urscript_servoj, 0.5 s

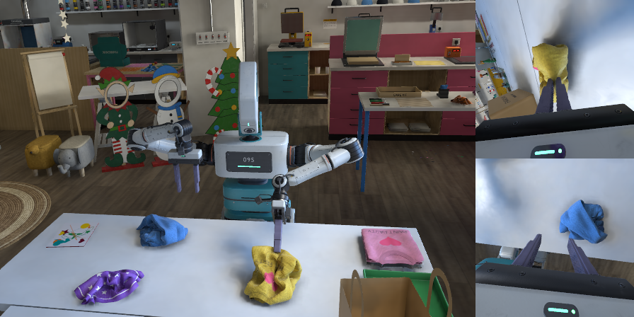R joints 127 52 -91 113 123 -106 65, 350 -222 979, 0 0 -100, 0 -100 0, 64. L joints 119 38 -121 120 51 -64 5, 572 159 855, 75 0 -66, -66 1 -75, 7. Torso joints 194. Base. Camera 1930 280 1725, -92 -17 -35, -17 99 -4
servoj([2.2209, 0.9132, -1.5935, 1.9650, 2.1432, -1.8530, 1.1364]) # right
rq_move(128) # right
servoj([2.0724, 0.6695, -2.1201, 2.0931, 0.8908, -1.1096, 0.0918]) # left
rq_move(240) # left
set_torso([0.194])
set_base([0.000, 0.000, 0.0000])

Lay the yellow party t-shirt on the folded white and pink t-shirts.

servoj([1.9658, 0.6922, -2.1671, 2.2727, 0.6112, -1.2391, 0.3121]) # left
rq_move(241) # left
set_base([0.000, 0.000, 0.0001])
